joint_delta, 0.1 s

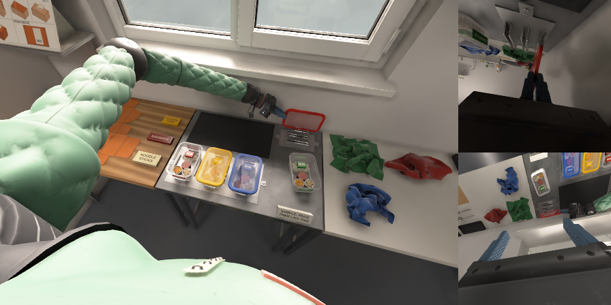R joints 125 49 -102 105 -65 99 -125, 710 -246 1458, 0 0 -100, 0 100 0, 110. L joints 83 25 -117 75 1 34 71, 873 -56 935, 0 -90 -43, 100 0 0, 6. Torso joints 823. Head 15 53. Camera 139 17 1572, 57 16 -80, 26 -97 0

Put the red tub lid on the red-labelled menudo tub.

R500500500499500501500500 L515523497555528468507498 T499
